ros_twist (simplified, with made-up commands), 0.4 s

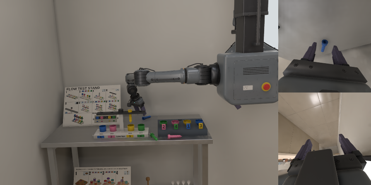R 215 -23 145, -11 -57 -81, 98 -18 0, 94. L 446 593 62, 26 -28 -92, 73 69 0, 54. Camera -1440 618 606, 98 -1 -20, -2 -100 -5

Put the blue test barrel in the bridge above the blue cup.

right_twist: {linear: {x: 0.000, y: 0.000, z: 0.000}, angular: {x: 0.00, y: 0.00, z: 0.00}}
right_gripper: {position: 0.094}
left_twist: {linear: {x: 0.004, y: -0.001, z: -0.009}, angular: {x: 0.01, y: 0.02, z: -0.01}}
left_gripper: {position: 0.054}
